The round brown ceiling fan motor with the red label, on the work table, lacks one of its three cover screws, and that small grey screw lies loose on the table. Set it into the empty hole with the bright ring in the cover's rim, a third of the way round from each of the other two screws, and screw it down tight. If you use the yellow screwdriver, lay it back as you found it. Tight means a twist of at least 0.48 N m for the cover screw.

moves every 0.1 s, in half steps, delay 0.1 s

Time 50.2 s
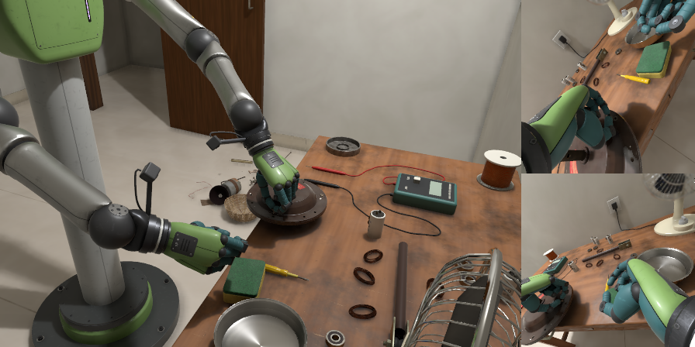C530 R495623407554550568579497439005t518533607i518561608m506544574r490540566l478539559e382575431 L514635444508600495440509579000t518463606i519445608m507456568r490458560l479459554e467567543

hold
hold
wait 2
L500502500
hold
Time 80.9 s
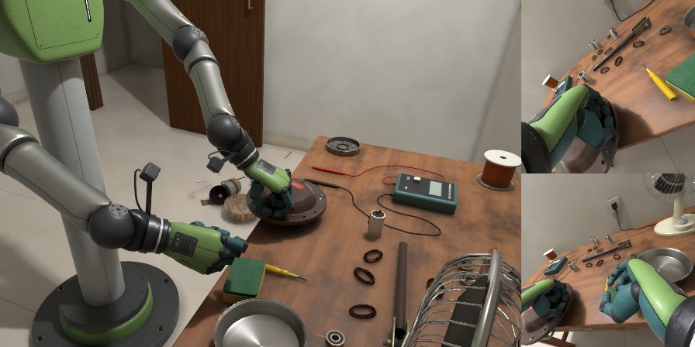C530 R495623407554550568579497439005t518533607i518561608m506544574r490540566l478539559e382575431 L514638444509600497407509536000t518464606i519445608m507457570r490459561l479461556e461563530

L502502499500574500500t500497498e542490550
L500502500500570500500i501503498
L500500500498546501500t500499499i500501499
L500500500498514501500t500501500i499500500
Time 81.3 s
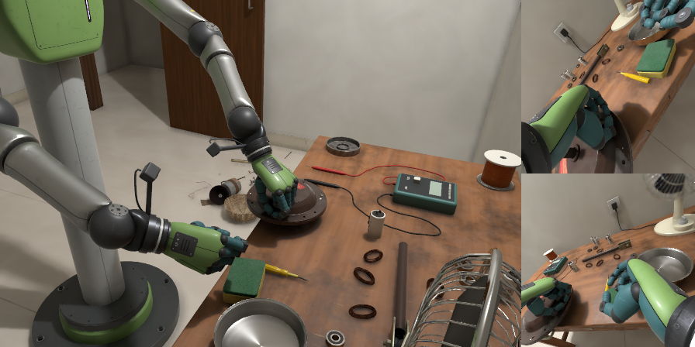C530 R495623407554550568579497439005t518533607i518561608m506544574r490540566l478539559e382575431 L514638443506600493437509577000t518464606i519445608m507457570r490459561l478461556e469562541

L500502500501478502500t500502500i500499500
L501500502501446502500t500503500i500498500
L498500501500430500500t500503500i500497500
L498500501499426498500t500501501i499500500m499500505r500501505l500500503
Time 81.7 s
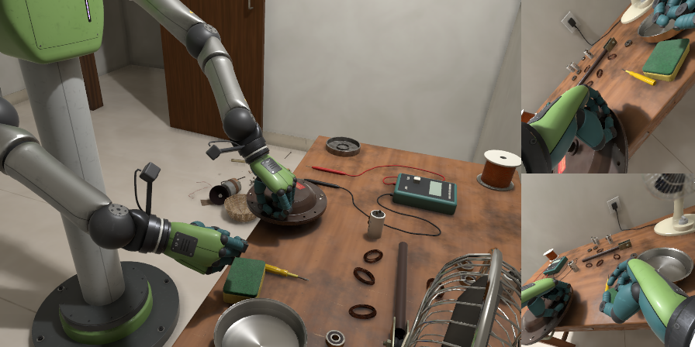C530 R495623407554550568579497439005t518533607i518561608m506544574r490540566l478539559e382575431 L514638444506600495421508561001t518466606i519443608m507457570r490459561l478461556e468563540

L498500499499428498500t499496500i500505500
L498500501500434500500
L498500501502446499500t500495500i501505500
L498500501502468499500t501498499i501502498m500499500
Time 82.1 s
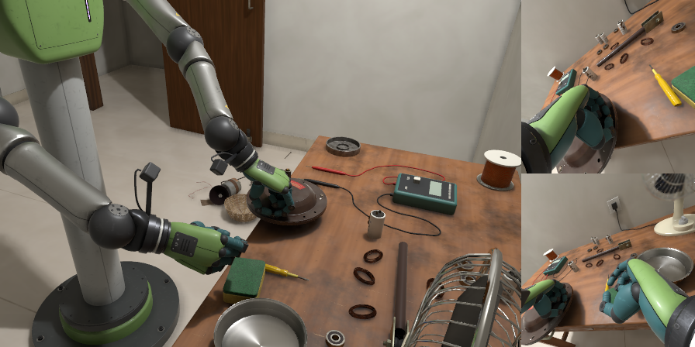C530 R495623407554550568579497439005t518533607i518561608m506544574r490540566l478539559e382575431 L514638444508600499401509511000t517465607i519445609m506457574r490460566l478461559e454561522

L498500501502486499500t501497498i501504497m500499498r500500498l501500499
Lm500500497r500500497l501500498
L500502500499502498500t500497498i500505497m500500497
L500502500499520498500m500500497r500499498l500500498
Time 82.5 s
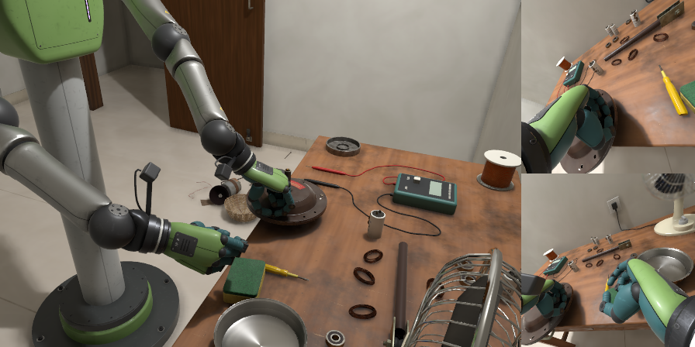C530 R495623407554550568579497439005t518533607i518561608m506544574r490540566l478539559e382575431 L514638444509600500401509506000t517464606i519445608m506456571r490460564l479461557e451560518

L500500500500538500500e559520568
L502500501500548500500
L502500499500560500500
L502500499500572500500
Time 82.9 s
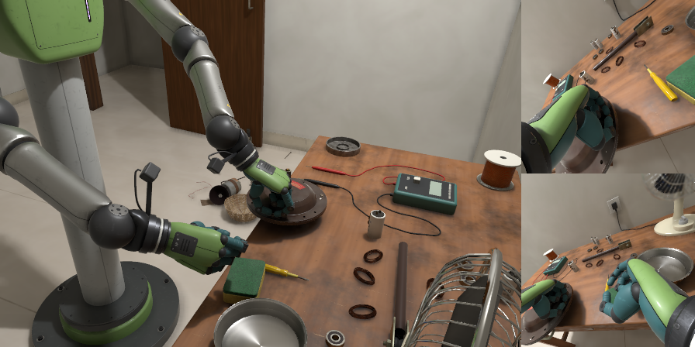C530 R495623407554550568579497439005t518533607i518561608m506544574r490540566l478539559e382575431 L514638444509600497406509534000t518465606i519445608m506456570r490459562l479461556e460563529

L502500499500574500500
L500500500501574502500t501497499i501504498r500500499
L500500500500552500500t500499500i500502499
L500498500498522499500t500501500i500501500r500500501
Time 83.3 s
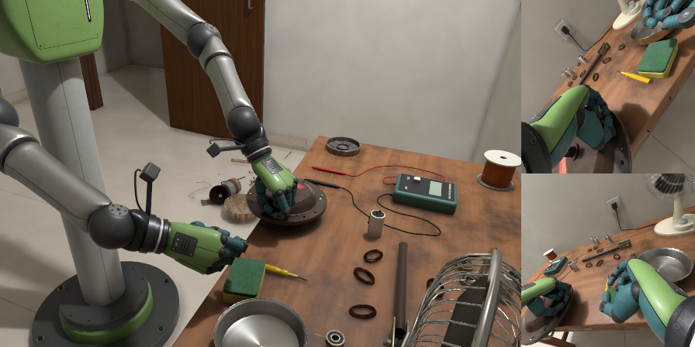C530 R495623407554550568579497439005t518533607i518561608m506544574r490540566l478539559e382575431 L514638443505600494436508576000t518464606i519445608m506456570r490459562l479461556e469563540

L500500500500486500500i500499500r500500501e499498498
L501500502500452500500t500503500i500498500e487504483
L499500502500432500500t500503500i500497500e474508468
L498500501498426501500t500505500i499496500e462502449
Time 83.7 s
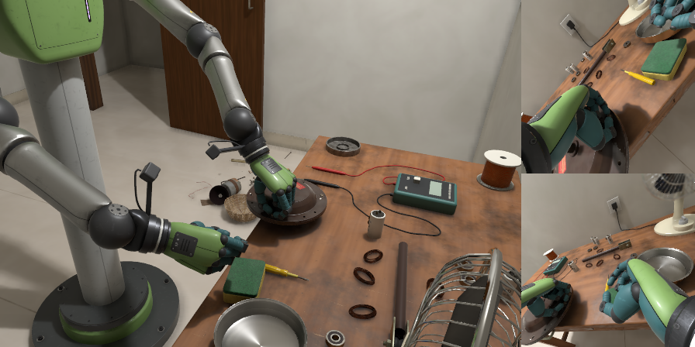C530 R495623407554550568579497439005t518533607i518561608m506544574r490540566l478539559e382575431 L514638444507600495423509563001t518466606i519444608m506456570r490459563l479461556e468563540

L500500500500428500500t500496501i500501500m500500505r500501503l500500503e456492434
L499500498502436499500t500496501i500501500e446484422
L499500498502442499500i500501499
L498498501501462498500t500502499i500501499
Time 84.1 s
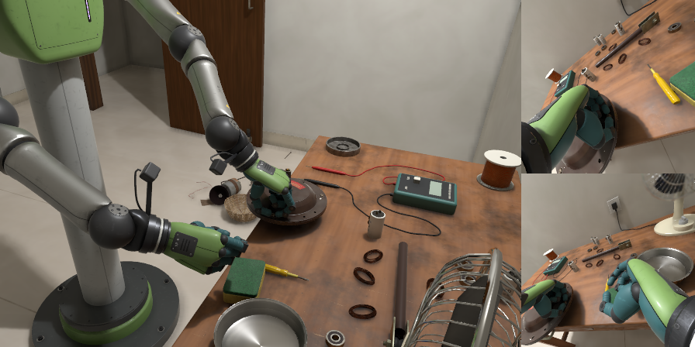C530 R495623407554550568579497439005t518533607i518561608m506544574r490540566l478539559e382575431 L514638444508600498402508517001t518465607i519443608m506457574r491460565l479461559e459562527

L499498502501484498500t501499498i501504498m500500499
L501500504500494500500t500498498i501505498m500500497r499499498l500500498
Lr500500497
L501500498500516500500t500497499i500504498m500500497r500500497l500500497
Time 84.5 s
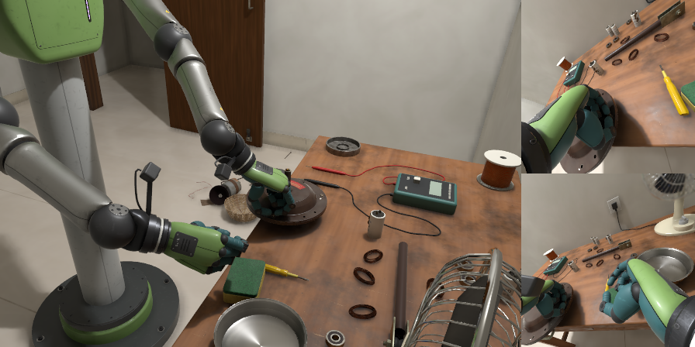C530 R495623407554550568579497439005t518533607i518561608m506544574r490540566l478539559e382575431 L514638444509600499401509504000t518465605i519445607m506456572r490460565l478460558e452559518

L501500498500538500500t500497499m500500497r500500497
L500500500500548500500t501496499i501506498m500500497l501499498
L500500500500558500500t501494498r500499498
L499500498500570500500i501507497m500500498r500499498l500499498e550502565
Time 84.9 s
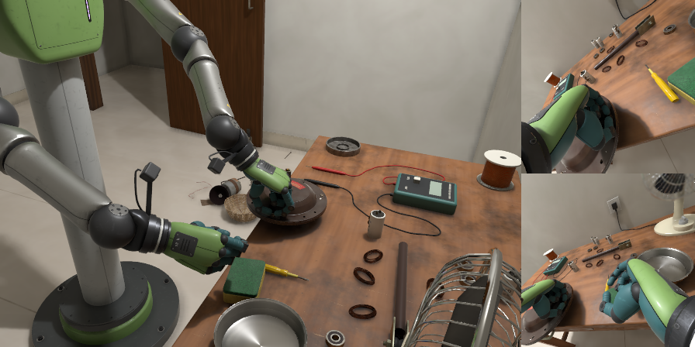C530 R495623407554550568579497439005t518533607i518561608m506544574r490540566l478539559e382575431 L514638444509600497406509532000t518465606i519445608m506456569r490460561l479460555e460563529

L501502498500574500500t501493497i502508496m500500498e543494554
L499502498500574500500t501492496i502509495m500499498r500499498l500500498e532490539
L500500500500554500500t500496498i501504498m500500499r500500499l501500500
L500500500498528501500t501500500i499500500m500500501r500500501l500500501
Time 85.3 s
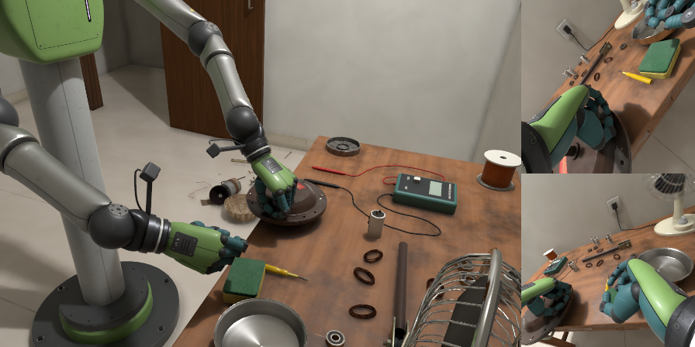C530 R495623407554550568579497439005t518533607i518561608m506544574r490540566l478539559e382575431 L514638444506600494435509575000t518465606i520445608m506456566r490458559l478459553e469562540

L498502501500494500500t500501500i499499500
L498502501501458502500t500502500i499498500l500500501
L500502500500436500500t500503500i500497500
L501500502499428498500t500504500i500497500
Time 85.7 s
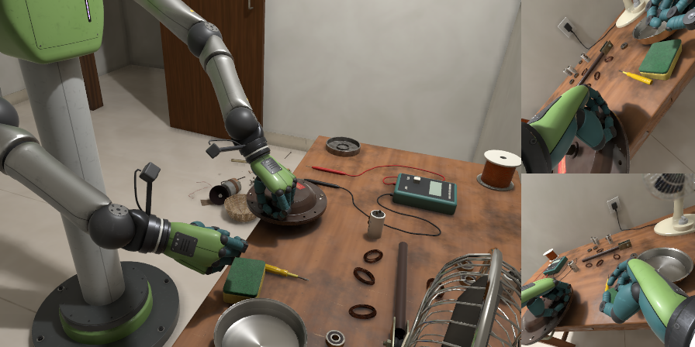C530 R495623407554550568579497439005t518533607i518561608m506544574r490540566l478539559e382575431 L514638443506600494425508566001t518466606i519444608m506456567r490459560l478459555e469562540

L501498502499426498500t500504500i499494499m500500502r500500502l500500502
L501498502500432500500t500502500m500501505l501502503
L500500500500438500500m500500505
L500500500502456499500m500501503r500500502l500501503
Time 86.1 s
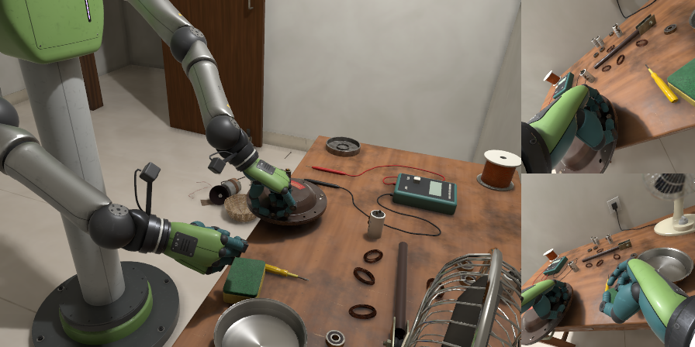C530 R495623407554550568579497439005t518533607i518561608m506544574r490540566l478539559e382575431 L514638444508600498402508520007t518470606i518438608m506457571r490459562l479461557e460563529

L498498501501480498500t499500500m500500502l500500502
Lm500500502r500500502
hold
Lr500501502
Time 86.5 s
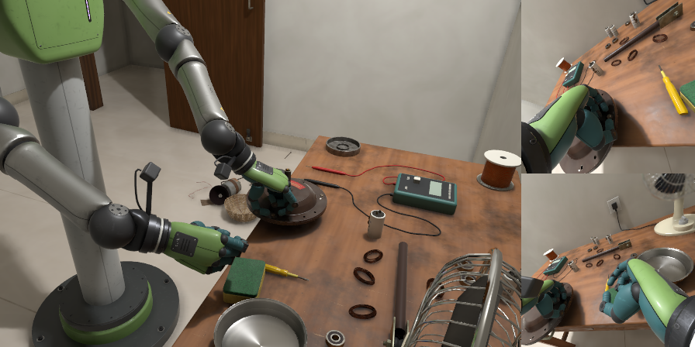C530 R495623407554550568579497439005t518533607i518561608m506544574r490540566l478539559e382575431 L514638444509600499401509506007t517469606i518437608m506457574r490459564l479461559e452560519

L500500500502500501500t500496500i500505500
L500500500502498501500
Lt500496500
L501500502500498500500i500505500
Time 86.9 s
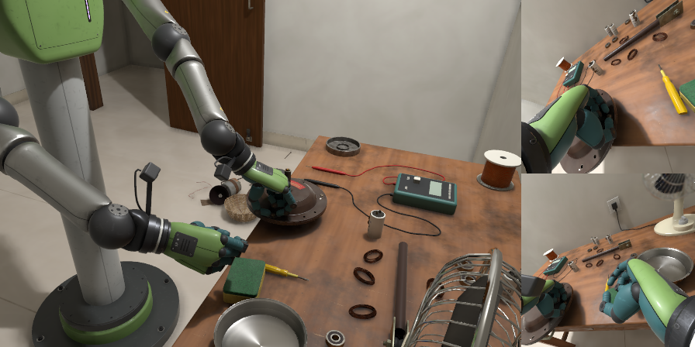C530 R495623407554550568579497439005t518533607i518561608m506544574r490540566l478539559e382575431 L514638444509600500401509505002t517466606i518441608m506457574r490460566l479461559e451559517

L502500501500510500500t500498500i500505500
L501500498500528500500t500500501i500505500e549516554
L502500501500542500500t500503500i500505499
L501502502500550500500t501498498i501503497m500500499r500500499
